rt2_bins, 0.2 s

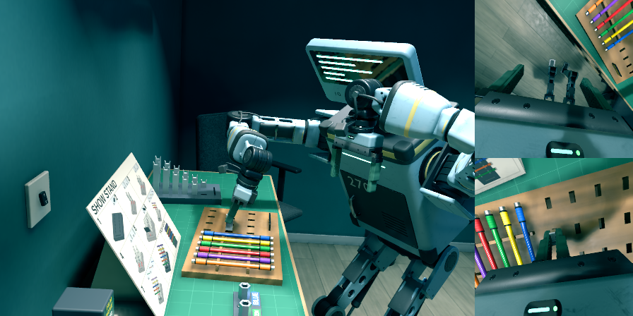R 523 -185 64, 28 -20 -94, -58 -82 0, 9. L 398 169 289, 0 0 -100, 0 -100 0, 110. Base. Camera 1175 856 601, -52 -81 -27, -85 52 6

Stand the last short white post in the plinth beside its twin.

0 126 119 147 128 128 128 254 128 128 128 128 128 128 0 128 128 128
